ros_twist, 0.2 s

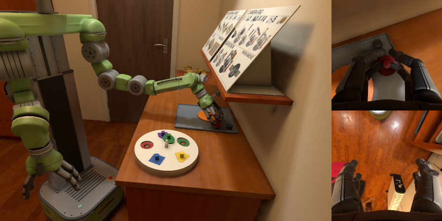R 417 -322 26, 0 0 -100, 70 71 0, 126, tips 18 -74 147, 18 74 147, -18 74 147, -18 -74 147. L 758 388 59, 68 2 -73, 3 -100 0, 4, tips 18 11 145, 18 -9 144, -18 -14 147, -18 15 147. Base. Camera 946 -510 551, -44 77 -46, 86 51 3

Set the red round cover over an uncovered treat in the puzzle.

right_twist: {linear: {x: 0.000, y: 0.000, z: 0.000}, angular: {x: 0.00, y: 0.00, z: 0.00}}
right_gripper: {position: 0.126}
right_thumb: {thumb_x: 0.000, thumb_y: 0.000, thumb_z: 0.000}
right_index: {index_x: 0.000, index_y: 0.000, index_z: 0.000}
right_middle: {middle_x: 0.000, middle_y: 0.000, middle_z: 0.000}
right_ring: {ring_x: 0.000, ring_y: 0.000, ring_z: 0.000}
left_twist: {linear: {x: -0.072, y: -0.131, z: 0.123}, angular: {x: 0.00, y: -0.01, z: -0.22}}
left_gripper: {position: 0.013}
left_thumb: {thumb_x: 0.000, thumb_y: 0.000, thumb_z: 0.000}
left_index: {index_x: 0.000, index_y: 0.000, index_z: 0.000}
left_middle: {middle_x: 0.000, middle_y: 0.000, middle_z: 0.000}
left_ring: {ring_x: 0.000, ring_y: 0.000, ring_z: 0.000}
cmd_vel: {linear: {x: 0.000, y: 0.000}, angular: {z: 0.00}}
